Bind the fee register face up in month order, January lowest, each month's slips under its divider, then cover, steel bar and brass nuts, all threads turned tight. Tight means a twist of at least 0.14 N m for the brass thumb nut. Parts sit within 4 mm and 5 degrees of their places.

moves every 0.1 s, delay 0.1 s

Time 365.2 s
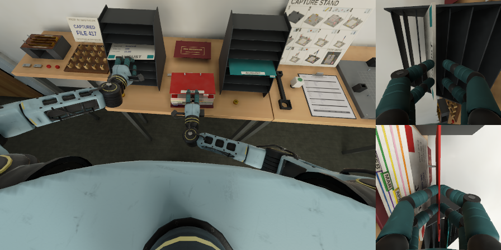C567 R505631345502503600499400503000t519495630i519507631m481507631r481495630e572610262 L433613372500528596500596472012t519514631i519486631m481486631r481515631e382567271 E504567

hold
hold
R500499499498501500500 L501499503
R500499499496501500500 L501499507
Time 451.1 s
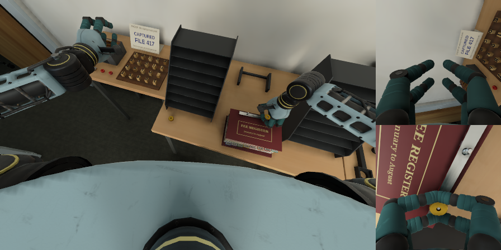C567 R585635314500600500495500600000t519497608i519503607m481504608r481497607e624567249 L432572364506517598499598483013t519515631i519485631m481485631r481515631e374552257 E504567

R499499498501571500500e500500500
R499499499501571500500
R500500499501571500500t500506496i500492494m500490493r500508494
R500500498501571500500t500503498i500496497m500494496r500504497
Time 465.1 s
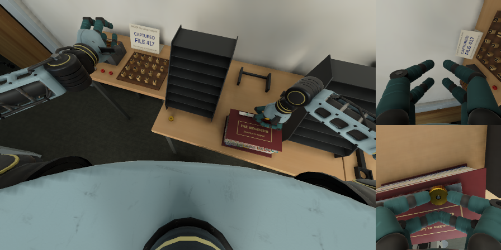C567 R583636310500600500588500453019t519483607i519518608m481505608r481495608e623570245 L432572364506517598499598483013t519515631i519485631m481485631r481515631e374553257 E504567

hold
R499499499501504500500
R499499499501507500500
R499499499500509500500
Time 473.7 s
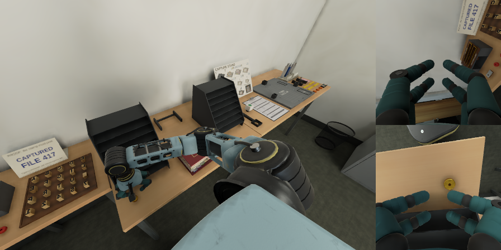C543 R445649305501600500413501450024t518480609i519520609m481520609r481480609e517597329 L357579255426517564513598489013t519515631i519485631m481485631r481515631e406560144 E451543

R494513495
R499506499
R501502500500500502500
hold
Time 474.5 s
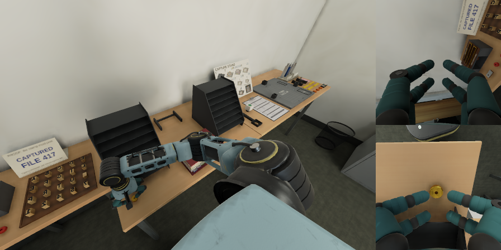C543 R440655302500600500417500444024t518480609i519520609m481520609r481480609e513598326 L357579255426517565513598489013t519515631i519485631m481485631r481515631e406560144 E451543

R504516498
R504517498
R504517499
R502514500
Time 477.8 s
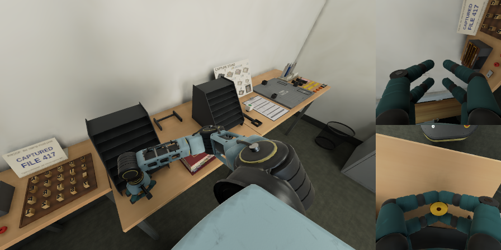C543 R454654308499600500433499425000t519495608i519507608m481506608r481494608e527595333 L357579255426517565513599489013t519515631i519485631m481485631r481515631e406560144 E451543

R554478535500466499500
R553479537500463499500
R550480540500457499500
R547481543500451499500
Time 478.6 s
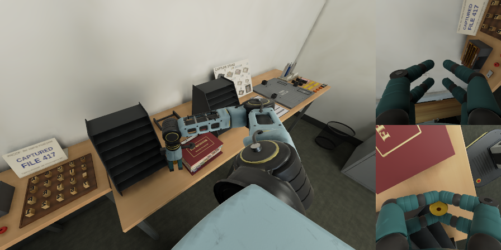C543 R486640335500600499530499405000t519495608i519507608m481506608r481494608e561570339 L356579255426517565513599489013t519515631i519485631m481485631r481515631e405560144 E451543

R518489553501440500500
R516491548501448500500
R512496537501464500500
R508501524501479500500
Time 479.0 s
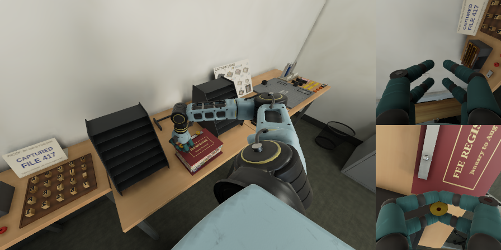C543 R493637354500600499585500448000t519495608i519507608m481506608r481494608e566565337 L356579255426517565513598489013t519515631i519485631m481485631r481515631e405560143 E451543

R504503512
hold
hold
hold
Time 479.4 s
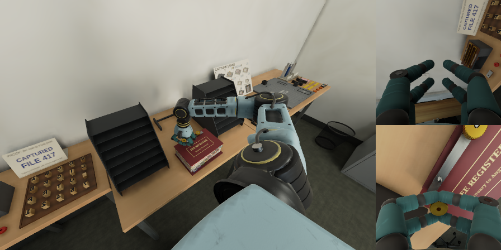C543 R495637360500600500593500464000t519495608i519507608m481506608r481494608e566565337 L356579255426517565513598489013t519515631i519485631m481485631r481515631e405560143 E451543

hold
hold
R503500504500502500500
R505500509500504500500
R508501515500506500500
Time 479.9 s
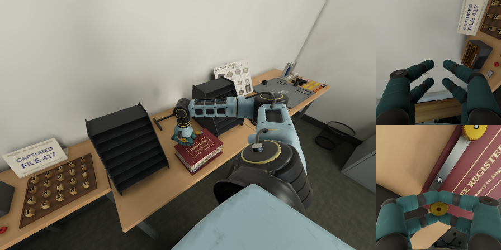C543 R495637361500600500593500463000t519495608i519507608m481506608r481494608e566565337 L356579255426517565513598489013t519515631i519485631m481485631r481515631e405560143 E451543

R510501519500508500500
R509503516
R506505511501505500500
hold
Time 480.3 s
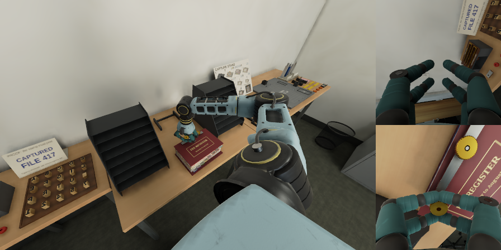C543 R498638367500600499590500456000t519495608i519507608m481506608r481494608e566565337 L356579255426517565513598489013t519515631i519485631m481485631r481515631e405560143 E451543

hold
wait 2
R501500499
R501501499
R500502499
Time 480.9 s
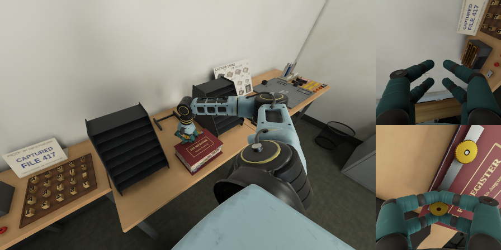C543 R498639368500600500589500455000t519495608i519507608m481506608r481494608e566565337 L356579255426517565513598489013t519515631i519485631m481485631r481515631e405560143 E451543

R500503499
R500504499500500501500
R501505500
R501505500t500503498i500495497m500496497r500504497
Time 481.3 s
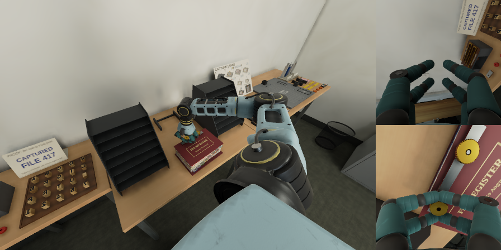C543 R498640368500600500589500455000t519495608i519507608m481506608r481494608e566566337 L356579255426517565513598489013t519515631i519485631m481485631r481515631e405560143 E451543

R500504499i500496497m500497498r500503498
R500502499
hold
hold
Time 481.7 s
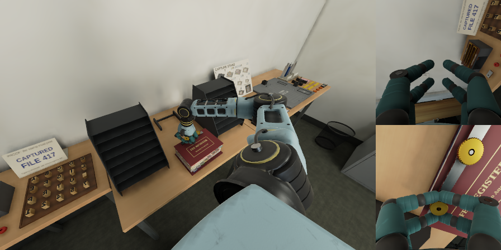C543 R498642368499600500589501455000t519495608i519507608m481506608r481494608e566566337 L356579255426517565513598489013t519515631i519485631m481485631r481515631e405560143 E451543

R501499499500523500500i500495497m500496497r500504497
R500500499499547500500t500504497i500494496m500495496r500505496
R500500499499565500500m500494496r500506496
R500499499499570500500t500504498i500494496m500494496r500505497
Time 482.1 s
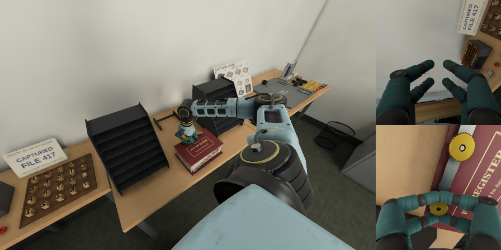C543 R498642368499600500577500436000t519496607i519505607m481505607r481496607e566566337 L356579255426517565513598489013t519515631i519485631m481485631r481515631e405560143 E451543

R500499499500571500500i500493496m500494496r500505497
R500499499500571500500t500505497i500492495m500493495r500506496
R500499499500571500500
R500499499499571500500t500506496i500492494m500493495r500506496e499498501
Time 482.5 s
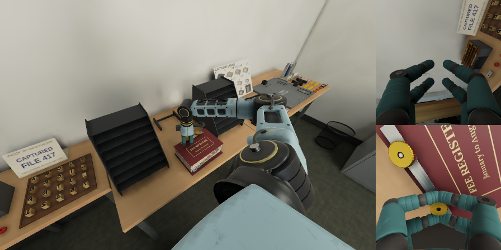C543 R498642368499600500503500400000t519496608i519504608m481504607r481497606e566567337 L356579255426517565513598489013t519515631i519485631m481485631r481515631e405560143 E451543

R500499499499571500500
R500499499499571500500
R500499499500571500500
R500500499500571500500t500505497i500493495m500494496
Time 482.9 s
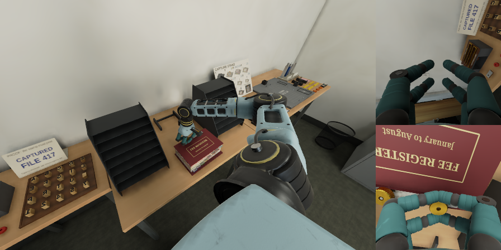C543 R498642368499600500427499432000t519497608i519504608m481503607r481497607e566566337 L356579255426517565513598489013t519515631i519485631m481485631r481515631e405560143 E451543

R500500499500571500500
R500499499499571500500
R500500499499571500500t500504497i500494495m500495496r500505497
R500500499499571500500
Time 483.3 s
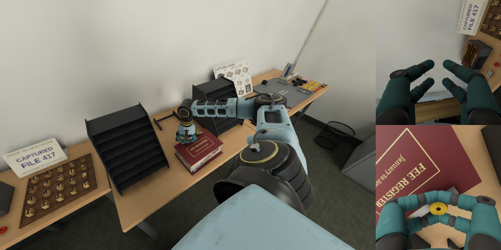C543 R498642368499600500401499511000t519497608i519504608m481503607r481497607e566567337 L356579255426517565513598489013t519515631i519485631m481485631r481515631e405560144 E451543

R500500500500571500500
R500500500500571500500
R500500500500571500500
R500500500500571500500
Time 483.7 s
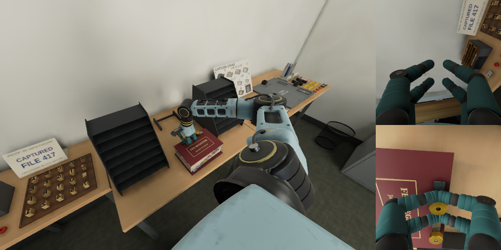C543 R498642368499600500443500582000t519497608i519504608m481503608r481497607e566567337 L356579255426517565513598489013t519515631i519485631m481485631r481515631e405560144 E451543

R500500500500571500500e499498501
R500500499500571500500i500494496
R500499500499572500500
R500499500499572500500
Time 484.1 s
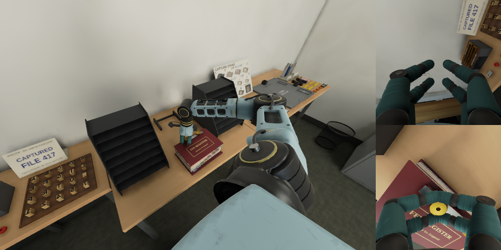C543 R498642368500600500524500597000t519497608i519503607m481503608r481497607e566567337 L356579255426517565513598489013t519515631i519485631m481485631r481515631e405560144 E451543

R500500500500571500500i500495496r500504497
R500500500500571500500
R500500500500571500500
R500500500499567500500i500496497m500495497
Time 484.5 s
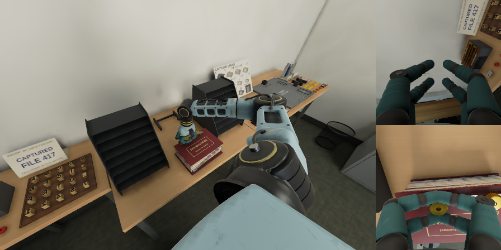C543 R498642368499600500589501545000t519497608i519503608m481504608r481497607e566567337 L356579255426517565513598489013t519515631i519485631m481485631r481515631e405560144 E451543

R500500500500548500500t500500499i500499498m500499498r500500499
R500500499500522500500t500494500i500506500m500505500r500494501
R500500499500485500500t500489501i500510501m500510501r500489502
R500499499500456500500t500489501i500511502m500510502r500488502
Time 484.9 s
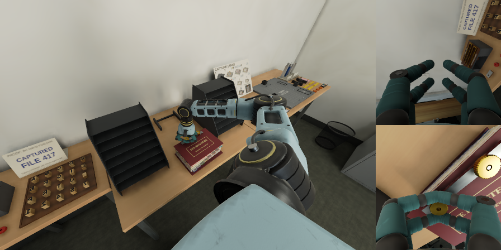C543 R498642368499600500599501485000t519496608i519504607m481505607r481497607e566568337 L356579255426517565513598489013t519515631i519485631m481485631r481515631e405560144 E451543

R501499499500437500500t500492501i500510502m500509502r500490502
R501499499501430500500t500497500i500505501m500507501r500496501
R501500500501429500500i500501500m500503500
R501500500501429500500t500501500m500499500e499497501
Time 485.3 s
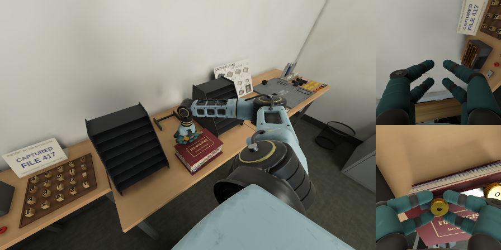C543 R498642368499600499589501546014t519485609i519515609m481515609r481485609e566568337 L356579255426517565513598489013t519515631i519485631m481485631r481515631e405560143 E451543

R501499500501429500500
R501499499500429500500
R501499499500429500500
R501499499500429500500
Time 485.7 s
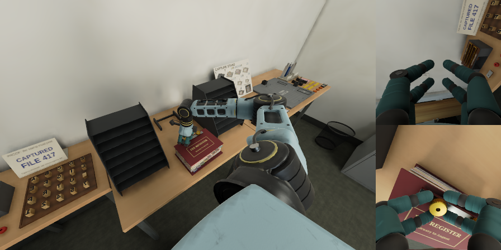C543 R498642368500600500524500597013t519486609i519515609m481515609r481485609e566567337 L356579255426517565513598489013t519515631i519485631m481485631r481515631e405560143 E451543

R500500499500429500500
R500500499500429500500
R500500499500429500500
R501499500501429500500
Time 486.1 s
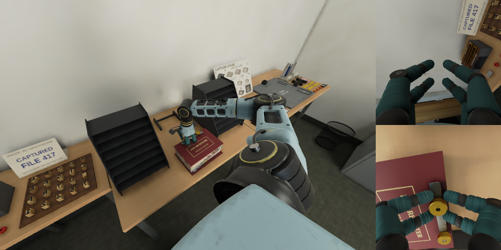C543 R498642368500600500442500582013t519486609i519515609m481514609r481485609e566567337 L356579255426517565513598489013t519515631i519485631m481485631r481515631e405560143 E451543

R501499499501429500500
R501499499500429500500
R500499499500429500500
R500500500500429500500
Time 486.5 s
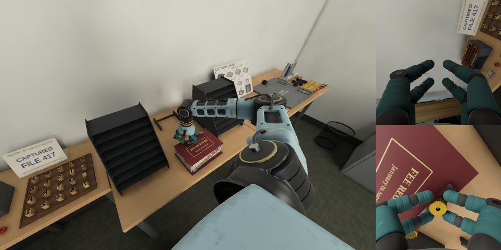C543 R498642368500600500401500510013t519486609i519515609m481514609r481485609e566567337 L356579255426517565513598489013t519515631i519485631m481485631r481515631e405560143 E451543

R500500500500429500500
R501500499501429500500
R501499499501429500500e500495501
R501499499501429500500
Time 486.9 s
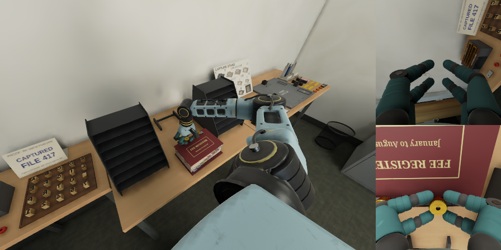C543 R498642368500600500427499432013t519486609i519515609m481514609r481485609e566567337 L356579255426517565513598489013t519515631i519485631m481485631r481515631e405560143 E451543

R500499499500429500500
R500500499500429500500
R500499499500429500500
R501499499501429500500t500505500i500495500m500495500r500505500
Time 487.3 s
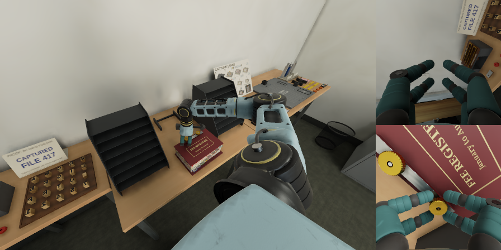C543 R498642368500600500504500400013t519486609i519515609m481514609r481485609e566566338 L356579255426517565513598489013t519515631i519485631m481485631r481515631e405560143 E451543

R501499499501429500500
R501499499501433500500t500505500i500495500m500495500r500505500
R501499499500453500500t500505500i500495500m500495500r500505500
Rt500505500i500495500m500495500r500505500
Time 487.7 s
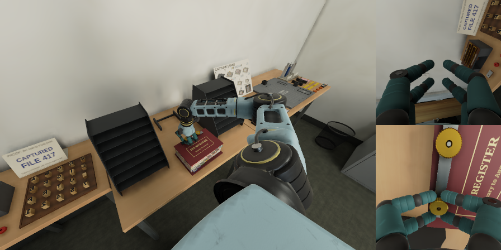C543 R498642368500600500577500437004t519490609i519511609m481510609r481489609e566566338 L356579255426517565513598489013t519515631i519485631m481485631r481515631e405560143 E451543

Rt500505500i500499500m500495500r500505500
Rt500502499i500497498m500497498r500503498
R500500499t500505497i500492495m500493495r500507495
R500500499500504500500t500507494i500488491m500489491r500511491
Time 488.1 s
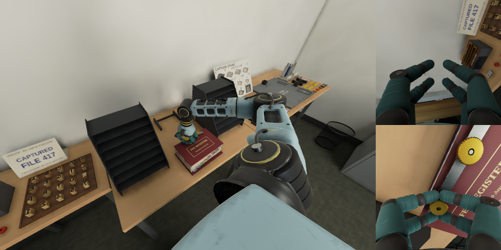C543 R498642368500600500589500454000t519494610i519508609m481507610r481493610e566566337 L356579255426517565513598489013t519515631i519485631m481485631r481515631e405560143 E451543

R501500498500523500500
R501499497500546500500
R501499497500563500500
R501499497500569500500i500491493
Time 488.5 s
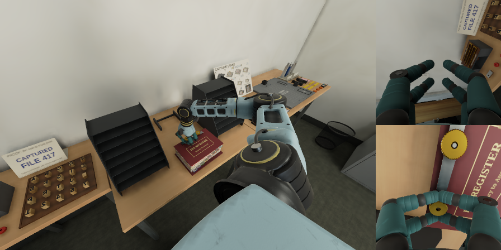C544 R499642367500600500569500428000t519495608i519506608m481505608r481494609e566566337 L356579255426517565513598489013t519515631i519485631m481485631r481515631e405560143 E451543

R501499498500571500500
R500499498500571500500
R500499499500571500500m500490493
R500499499500571500500i500493495
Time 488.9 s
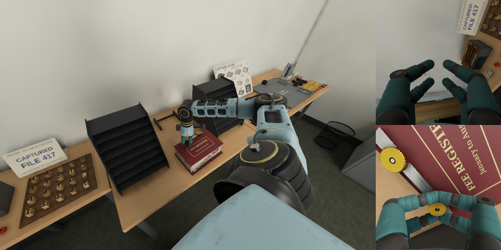C543 R499643367500600500492500400000t519497607i519503607m481505608r481494609e566566337 L357579255426517565513598489013t519515631i519485631m481485631r481515631e405560143 E451543

R501499499500571500500
R501499499500572500500e499498501
R501499499499572500500
R501499499499571500500
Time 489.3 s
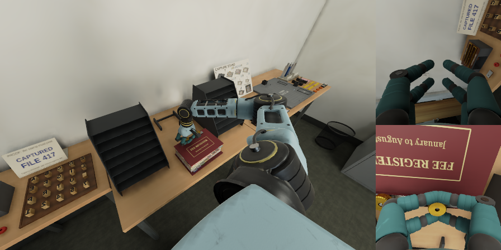C544 R498643367500600500419500441000t519496608i519503607m481505609r481494609e566567337 L357579255426517565513598489013t519515631i519485631m481485631r481515631e405560143 E451543

R501499498499571500500
R502499498500571500500
R502499498500571500500
R501499498500571500500
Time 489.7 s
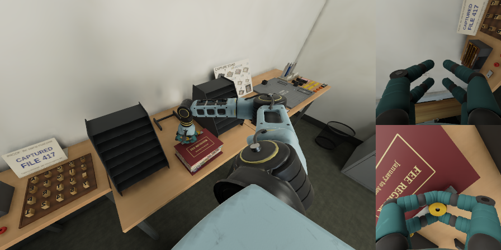C544 R499643367500600500402500522000t519496608i519503607m481503608r481496607e566567337 L357579255426517565513598489013t519515631i519485631m481485631r481515631e405560143 E451543

R501499497500571500500t500505497i500494496m500493495r500507495
R501499498500571500500
R501499498500571500500r500506496
R500499498500571500500t500504498i500495497m500494496r500505497
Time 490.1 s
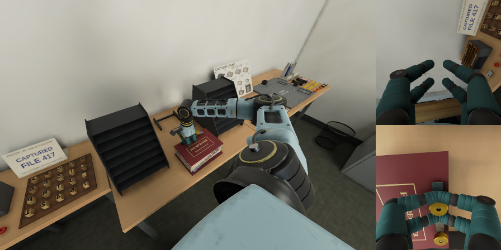C544 R499643367500600499452501588000t519497608i519503607m481503608r481497608e566567337 L357579255426517565513598489013t519515631i519485631m481485631r481515631e405560143 E451543

R500499498500571500500t500503498m500495496r500504497
R500499498500571500500i500496497e499498501
R501499498500571500500t500502499i500497498m500496497r500503498
R501499498500572500500i500496498m500495497
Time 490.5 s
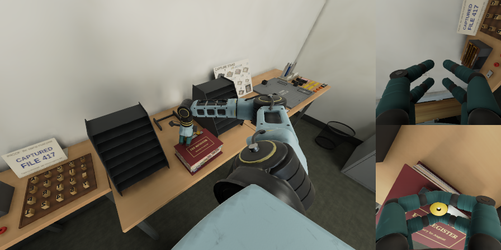C544 R498642367500600499535501594000t519497608i519503607m481504609r481497608e566567337 L357579255426517565513598489013t519515631i519485631m481485631r481515631e405560143 E451543

R501499498500572500500
R501499498500571500500i500497498m500496497
R501499498500571500500
R501499498500567499500t500501499i500498499m500497498r500502499
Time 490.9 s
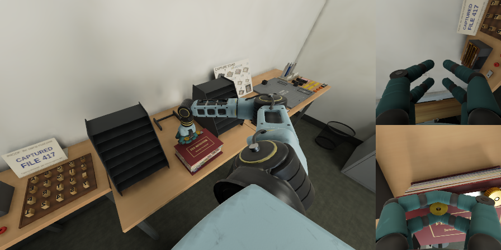C544 R499642367499600499594501535000t519497609i519503608m481504609r481497608e566567337 L357579255426517565513598489013t519515631i519485631m481485631r481515631e405560143 E451543

R501499498500548499500t500498500i500501500m500500499r500499500
R501499498500522500500t500493500i500507501m500506500r500493500
R501499498501485500500t500490500i500511501m500510500r500489500
R500499498501455500500t500490500i500511501m500510500r500489500
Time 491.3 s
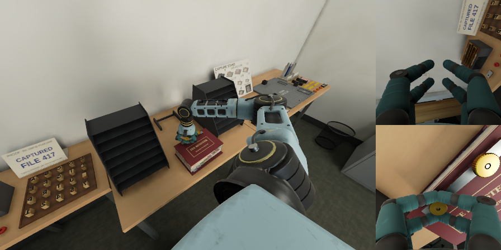C544 R499642367500600499599500485000t519493609i519506608m481506609r481494609e566567337 L357579255426517565513598489013t519515631i519485631m481485631r481515631e405560143 E451543

R500500498501437500500t500492500i500509500r500492500
R500500499500431500500i500504500r500496500
R501500499500429500500t500499500i500501500r500499500
R501499500500429500500t500501500
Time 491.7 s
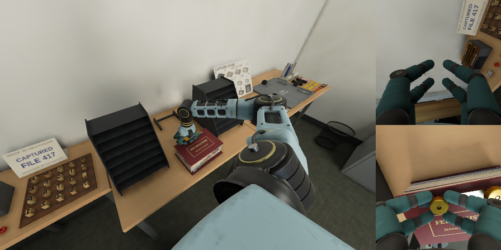C543 R499642367500600500584500554016t519484609i519516609m481514609r481485609e566567337 L356579255426517565513598489013t519515631i519485631m481485631r481515631e405560144 E451543

R501499499500429501500i500499500
R500499500500429501500e499497501
R500500499501429501500
R500499500501429500500
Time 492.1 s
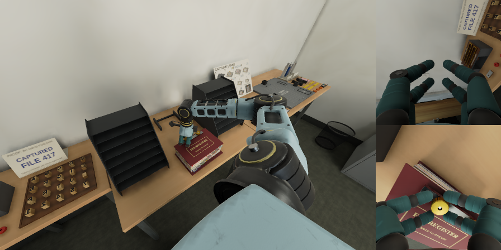C543 R499642367500600499514501599014t519485609i519515609m481515609r481485609e566567337 L356579255426517565513598489013t519515631i519485631m481485631r481515631e405560143 E451543

R501500499501429500500
R501499499500429500500
R501499499500429500500
R500499499500429500500
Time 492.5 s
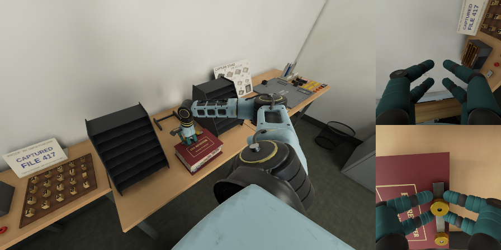C543 R499643367499600500435500576013t519485609i519515609m481515609r481485609e566567337 L356579255426517565513598489013t519515631i519485631m481485631r481515631e405560143 E451543

R500500500501429500500
R500500500501429500500
R501499499501429500500
R501499499500429500500
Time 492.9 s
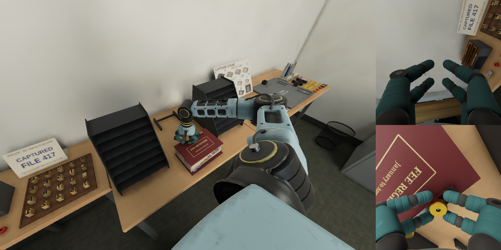C543 R498643367499600500400499500013t519485609i519515609m481515609r481485609e566567337 L356579255426517565513598489013t519515631i519485631m481485631r481515631e405560143 E451543

R501499499500429500500
R500500499500429500500
R500500499501429500500
R500500499501429500500e499498501
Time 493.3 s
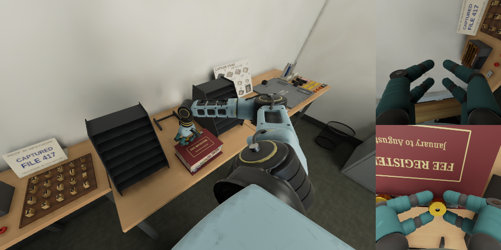C543 R498643367499600499434499425013t519485609i519515609m481515609r481485609e566567337 L356579255426517565513598489013t519515631i519485631m481485631r481515631e405560143 E451543

R501499499501429500500
R501499500501429500500
R501499499501429500500
R500499499501429500500t500504500i500495500m500495500r500505500
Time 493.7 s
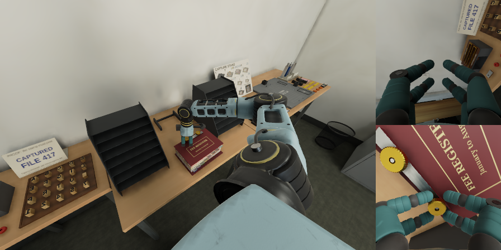C543 R499642367500600500513500401013t519485609i519515609m481515609r481485609e566566337 L356579255426517565513598489013t519515631i519485631m481485631r481515631e405560143 E451543

R500499499500429500500
R500499499500433500500t500504500
R501500499500453500500t500504500i500495500m500495500r500505500
Rt500504500i500495500m500495500r500505500
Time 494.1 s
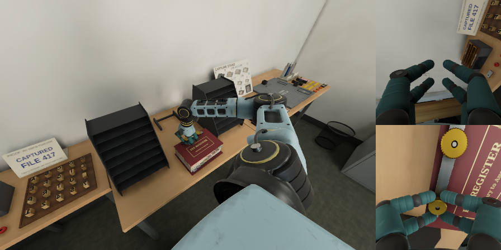C543 R498642367500600499582500443005t519489609i519510609m481510609r481490609e566566337 L356579255426517565513598489013t519515631i519485631m481485631r481515631e405560143 E451543

R500499499501492500500t500499500m500495500
Rt500499500i500499500m500500499r500500499
Rt500502498i500497497m500497497r500503497
R500500499500504500500t500506497i500493494m500494494r500507494
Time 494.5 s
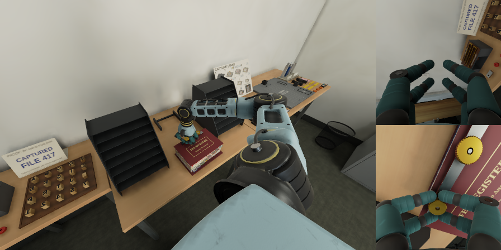C543 R499642367500600500589500454002t519490609i519508610m481507609r481492609e566566337 L356579255426517565513598489013t519515631i519485631m481485631r481515631e405560143 E451543

R500500499500524500500t500507496i500491492m500491493r500509493
R500499498500547500500
R500498498500564500500t500505497i500492494r500508495
R500498498500570500500m500492495
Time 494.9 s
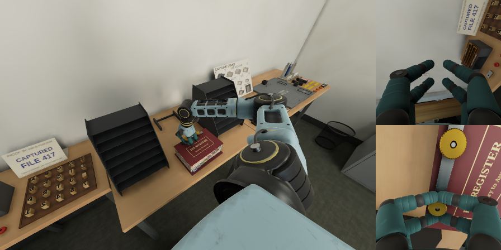C544 R499643367500600500569500427000t519493607i519505607m481505607r481495607e566566337 L356579255426517565513598489013t519515631i519485631m481485631r481515631e405560143 E451543

R500498499500571500500e499498501
R500498499500571500500
R501499499500571500500t500505497i500492495m500491494r500508494
R501499499499571500500
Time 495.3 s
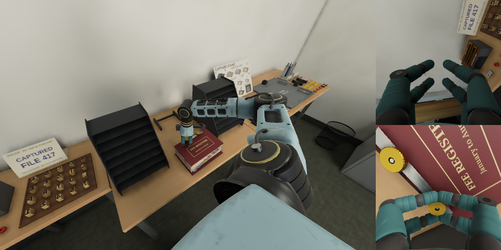C543 R498642367500600500491500400000t519494607i519505607m481505608r481495608e566566337 L357579255426517565513598489013t519515631i519485631m481485631r481515631e405560143 E451543

R501499499499571500500
R501499499499571500500i500492494
R502499498500571500500r500509494
R502499498500571500500
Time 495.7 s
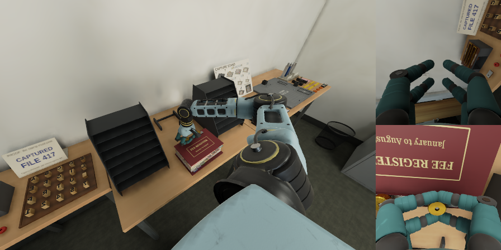C544 R498642367500600500419499441000t519494607i519505608m481505608r481495608e566566337 L357579255426517565513598489013t519515631i519485631m481485631r481515631e406560143 E451543

R502499498500572500500
R502499498500572500500
R502499497500571500500
R501499497500571500500
